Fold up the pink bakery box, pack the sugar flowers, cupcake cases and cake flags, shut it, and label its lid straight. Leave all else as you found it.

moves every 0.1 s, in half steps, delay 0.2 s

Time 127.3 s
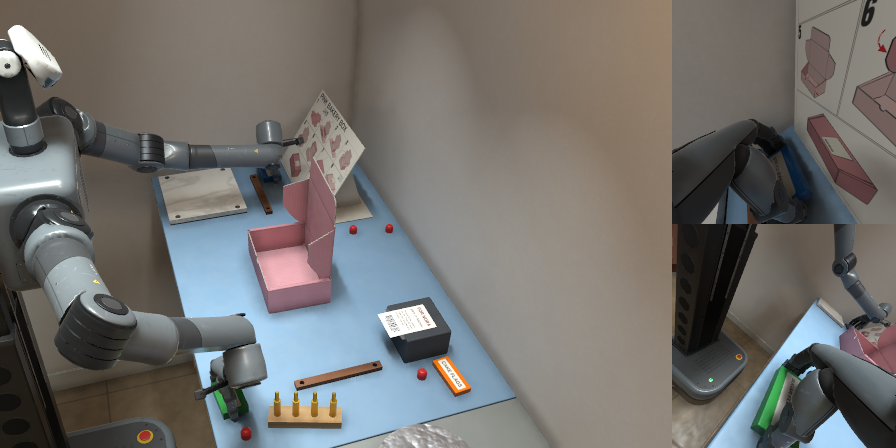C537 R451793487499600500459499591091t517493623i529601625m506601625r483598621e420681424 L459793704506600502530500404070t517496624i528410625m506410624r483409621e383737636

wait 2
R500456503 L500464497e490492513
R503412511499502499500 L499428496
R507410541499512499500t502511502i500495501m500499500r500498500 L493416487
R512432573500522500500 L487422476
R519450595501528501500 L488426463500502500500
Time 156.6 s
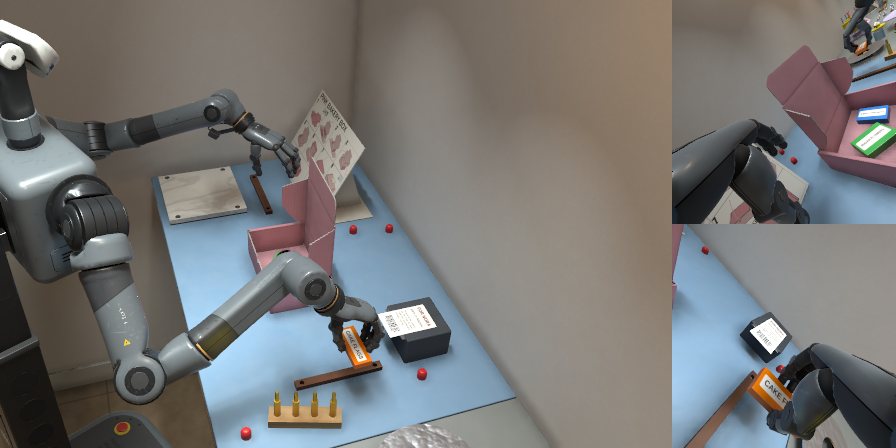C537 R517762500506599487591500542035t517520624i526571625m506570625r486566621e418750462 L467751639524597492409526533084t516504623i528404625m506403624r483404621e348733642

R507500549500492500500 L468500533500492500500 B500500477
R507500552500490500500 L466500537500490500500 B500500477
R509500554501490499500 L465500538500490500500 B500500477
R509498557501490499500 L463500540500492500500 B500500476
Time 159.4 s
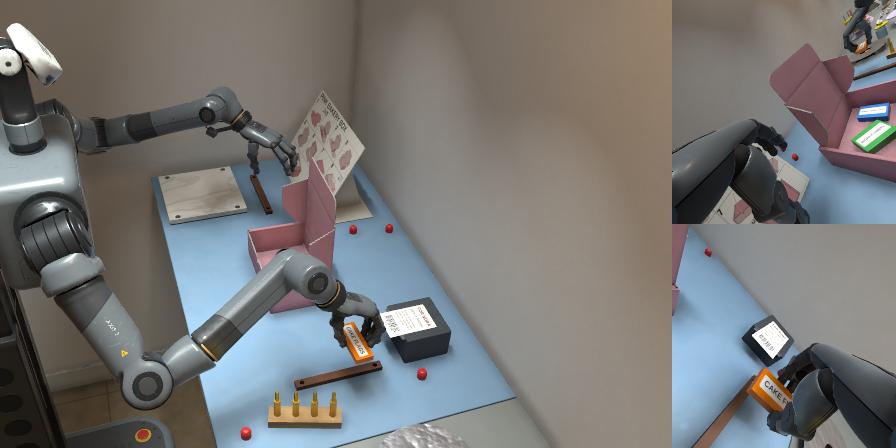C537 R518762503506599487590500543035t516519624i526570625m506570625r486567621e422748459 L464751642524597492408525531084t516504623i528404625m506403624r483404621e346735650

Rt502511498i500494499r500499500
R500500500
hold
hold
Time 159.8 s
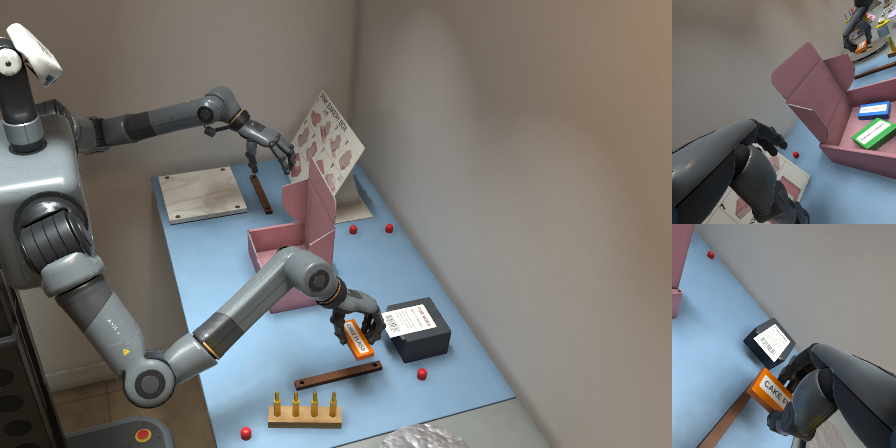C537 R518762505506599487590501545035t517519624i526570625m506570625r486567621e422748460 L463751643524597492408525530084t516504623i528404625m506403624r483404621e344735650

R494500503
R460500517
R424500534
R405500542t500510499
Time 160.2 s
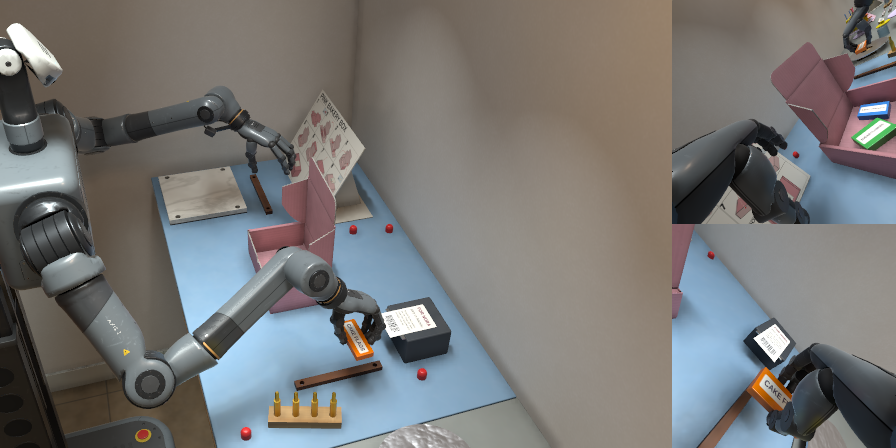C537 R517762506506599487590501545035t517519624i526571625m506570625r486566621e420749459 L463751643524597492408525530084t516504623i528404625m506403624r483404621e344735650

R405500544
R410502549
R415504554501502501500
R423504564
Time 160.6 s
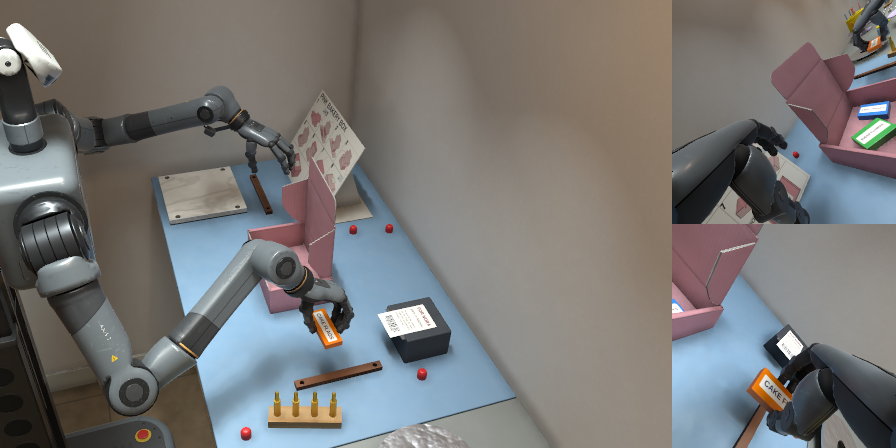C537 R499762514507599487590500545035t517519624i526570625m506570624r486566621e412754459 L463751643524597492408525530084t516504623i528404625m506403624r483404621e344735650

R428506573500502500500
R435506580500504500500
R442504584
R452502591
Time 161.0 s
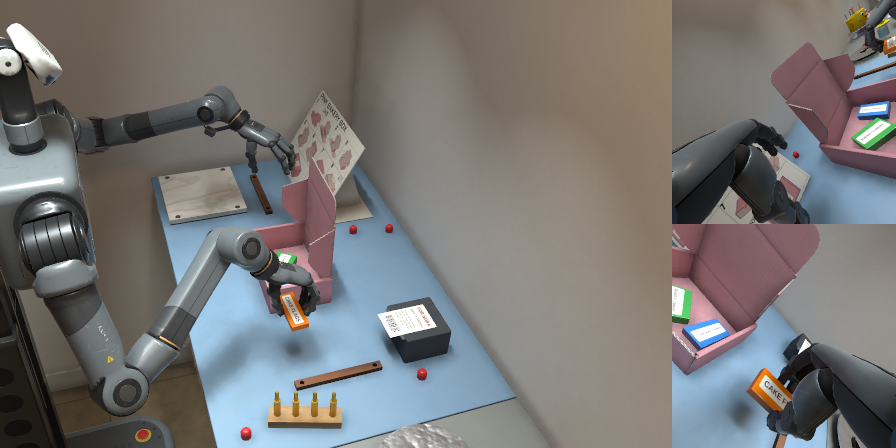C537 R480763529507599487590499543035t517519624i526570625m506570624r486566621e406759465 L463751643524597492408525530084t516504623i528404625m506403624r483404621e344735650

R460502595
R464500596
R468500595
R481504596501504501500
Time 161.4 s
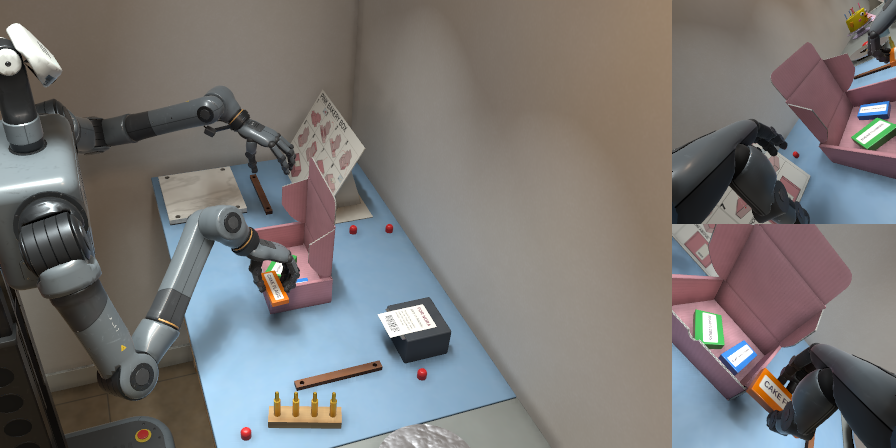C537 R470764550506599487591500542035t517519624i526570625m506570624r486566621e410760478 L463751643524597492408525530084t516504623i528404625m506403624r483404621e344735650

R495508599501506501500e541480569
R520512596500508500500e571462553
R543522585500510500500e572454546
R547544566501510501500e557460534
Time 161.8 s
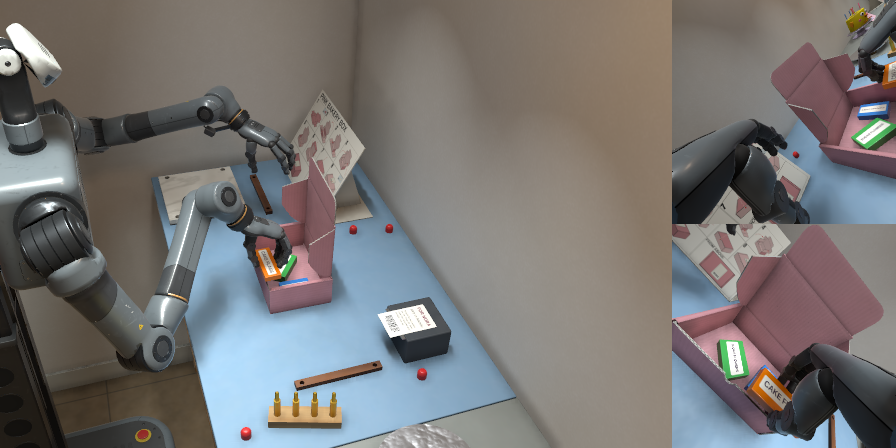C537 R467765569505599487592500540035t517519624i526570625m506570624r486566621e415758490 L463751643524597492408525530084t516504623i528404625m506403624r483404621e344735650

R540562551503508500500e531474522
R524568524503506500500e506494508
R509564506
R501554499501500499500
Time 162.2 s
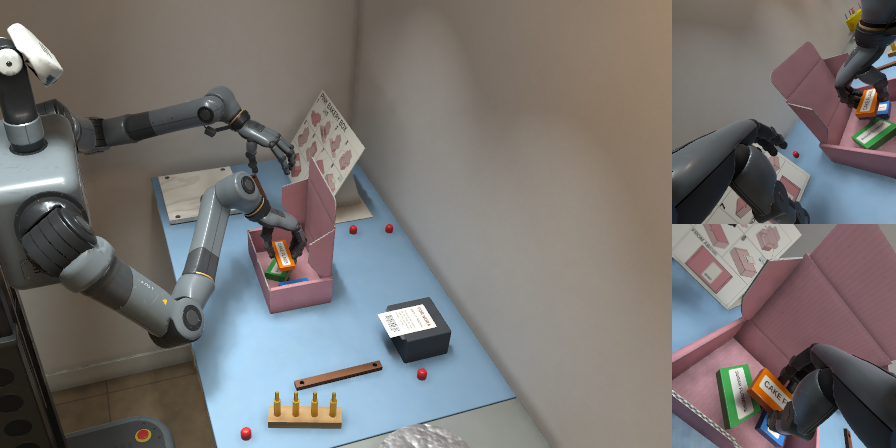C537 R476774584504599486594500533035t517519624i526570625m506570624r486566621e427750499 L463751643524597492408525530084t516504623i528404625m506403624r483404621e344735650

R500540497
R501522499
hold
hold
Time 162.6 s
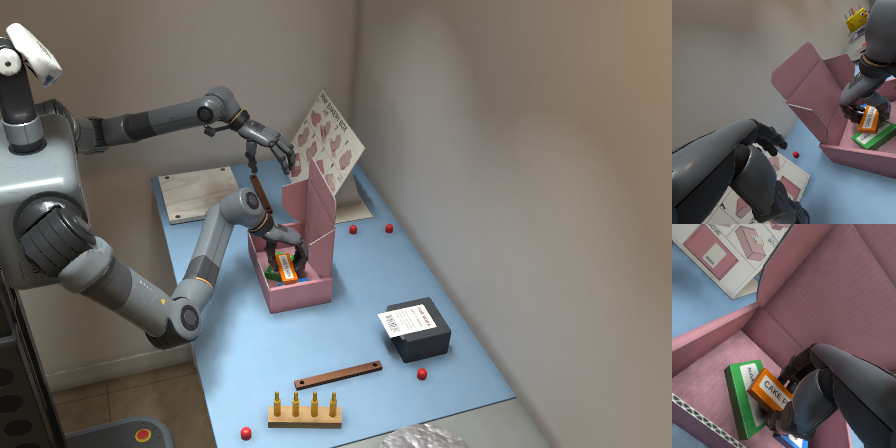C537 R477785585505599486595500532035t517519624i526570625m506570624r486566621e426752498 L463751643524597492408525530084t516504623i528404625m506403624r483404621e344735650

hold
Rt501506499i500497499m500498499
Rt500499500i500499500m500499500
Ri500501500m500501500r500501500
Rt500499500i500502500m500502500r500502500
Rt500498500i500503500m500503500r500503500
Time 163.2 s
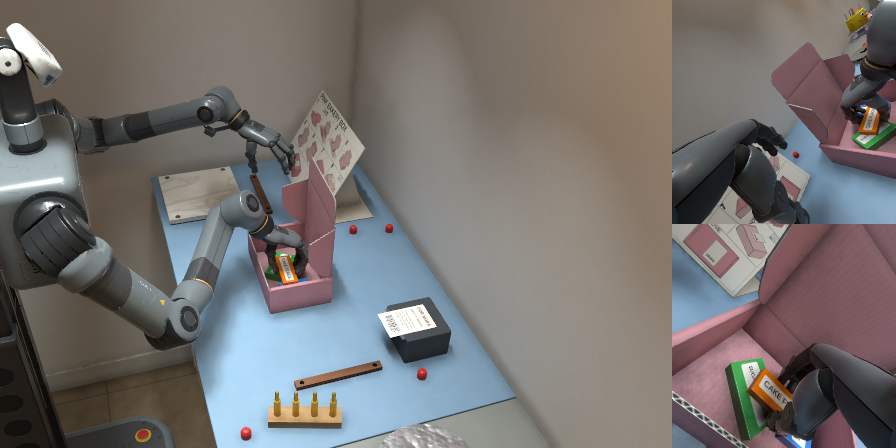C537 R477786585505599487595500532036t517518624i526570625m506570624r486566621e425752498 L463751643524597492408525530084t516504623i528404625m506403624r483404621e344735650

Rt500497500i500503500m500503500r500504500
Rt500493500i501509500m500509500r499511500
Rt500495500i501509500m500509500r499511500
Rr499511500
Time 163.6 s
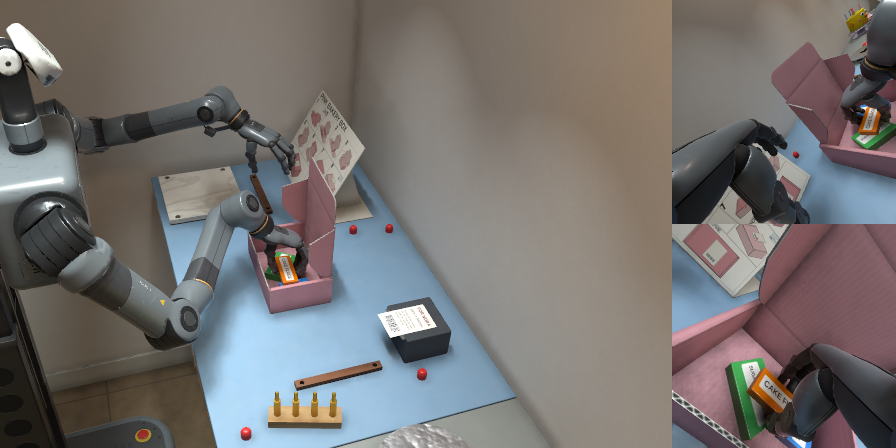C537 R477786585505599487595500532042t517515624i526574625m506574625r485570621e425752498 L463751643524597492408525530084t516504623i528404625m506403624r483404621e344735650

hold
hold
Rt500501500
R499478499
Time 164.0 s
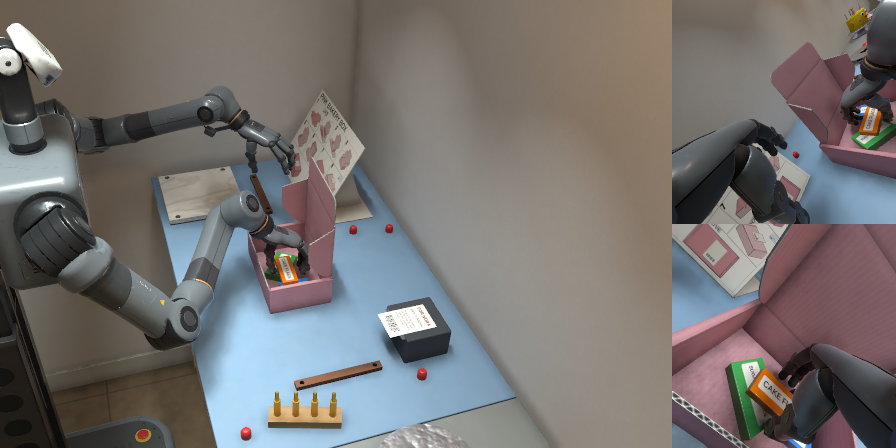C537 R477786585505599487595500532055t517511624i527582625m506582625r484582621e425752498 L463751643524597492408525530084t516504623i528404625m506403624r483404621e344735650

R499440499
R496416493500498500500
R487414482501496501500
R477430461503492503500e505502466
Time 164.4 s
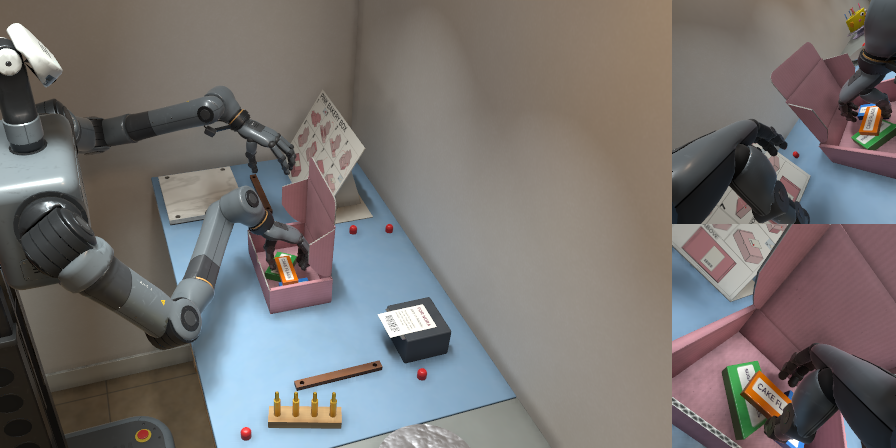C537 R477778585505599487595500532054t517512624i527582625m506582625r484582621e427751498 L463751643524597492408525530084t516504623i528404625m506403624r483404621e344735650

R464458437506486503500
R459474422506482503500
R456480417506480503500
R474484415507478501500t500494500i501505500m500506500r500505500
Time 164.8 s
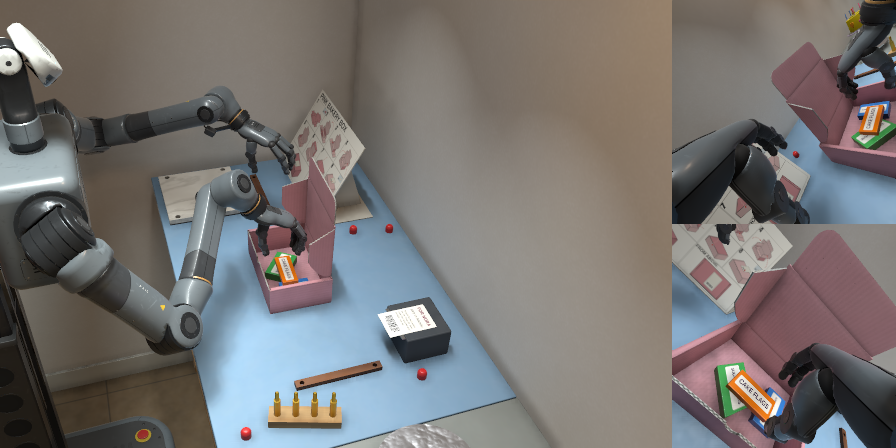C537 R472766577505599490592500538054t517512624i527582625m506582625r484582621e426752491 L463751643524597492408525530084t516504623i528404625m506403624r483404621e344735650

R511488409511476497500t500488500i501511500m500511500r499511500
R538488405514472491500t500484500i501515500m500516500r499515500 L506498500494502500500t500505500i501495500m500495500r500495500
R543486402516472490500t500485499i501512500m500515499r499515499 L516492498484508499500
R545484409517472491500m500510500 L523488500480512497500
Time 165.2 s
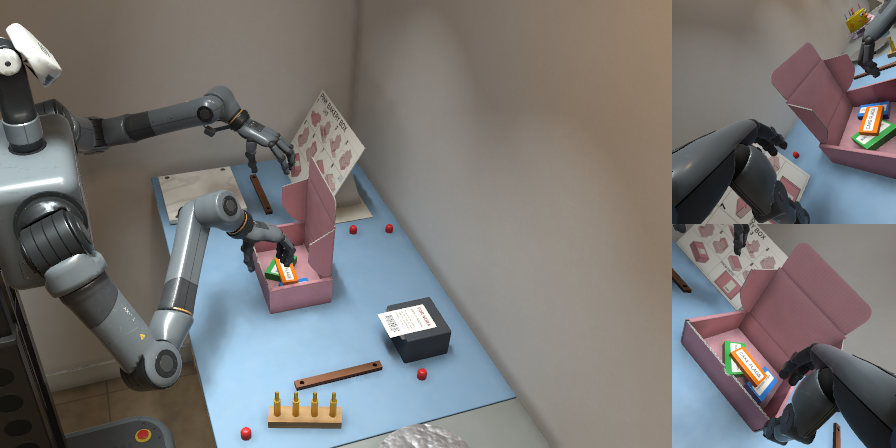C537 R468762558506600498585496553064t517507624i527587625m506587625r484587622e419754470 L463751643524597492408525530084t516504623i528404625m506403624r483404621e344735650

R548482426520472494500i500505500 L524488498477512497500
R551480449524474498500 L523490500476512499500
R551480474525476506500 L524490501476512499500
R551478491527478510500 L524488501477512497500
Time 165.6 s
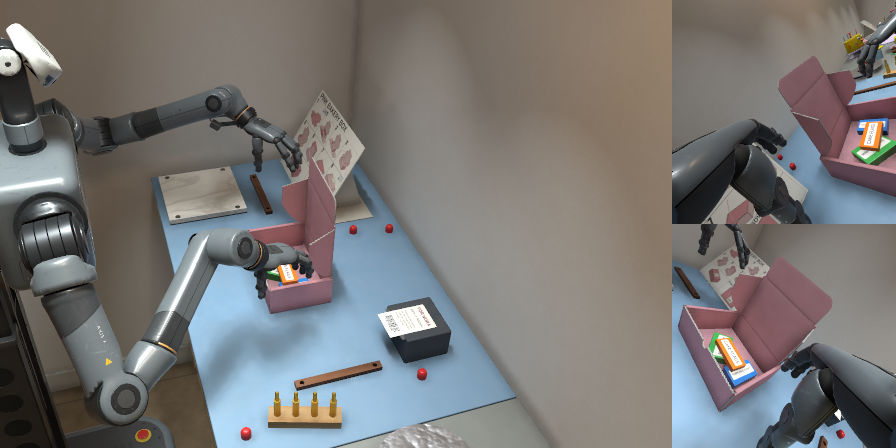C537 R479757538511598516569481570093t516492623i529601625m506602625r482602621e409747445 L468749642524594474411532533093t516509623i529399625m506398625r483399621e352735650

R551478505528480511500 L524490498477512497500
R548478514527480513500 L524490498476512499500
R547478518527482513500 L524488498476512499500
R547478518528482514500 L524488498477512497500
